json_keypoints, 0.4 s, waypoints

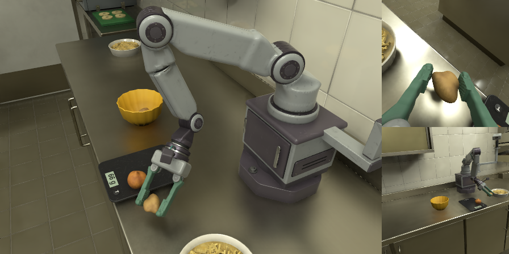R 393 15 77, 66 40 -64, 53 -85 2, 43. Camera 519 482 643, -35 -73 -58, -90 44 0
{"arm": {"points": [313.7, -33.1, 153.5, 376.4, 41.5, 76.7, 409.8, -12.1, 77.8]}}

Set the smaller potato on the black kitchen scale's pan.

{"arm": {"points": [263.4, -130.1, 179.3, 339.4, -70.3, 103.4, 360.1, -119.8, 104.1]}}
